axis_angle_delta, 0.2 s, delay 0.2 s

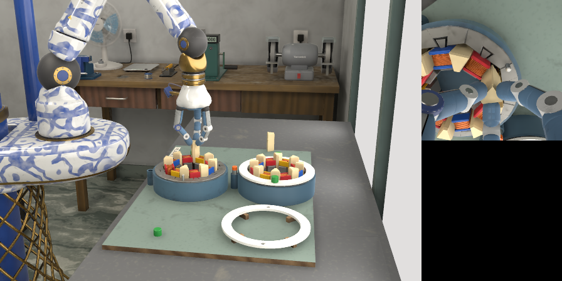R 420 -98 120, 0 1 -100, 95 31 1, 11, tips 0 -14 146, 12 7 146, -11 6 146. Base. Camera 421 -1359 528, 3 95 -31, 100 -4 -1

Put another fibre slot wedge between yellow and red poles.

position: 0.0 0.0 -1.2; gripper: 0.0; thumb: 0.0 1.1 -0.5; index: -1.2 -0.8 -0.7; middle: 1.1 -0.7 -0.7
base: 0.0 0.0 0.0
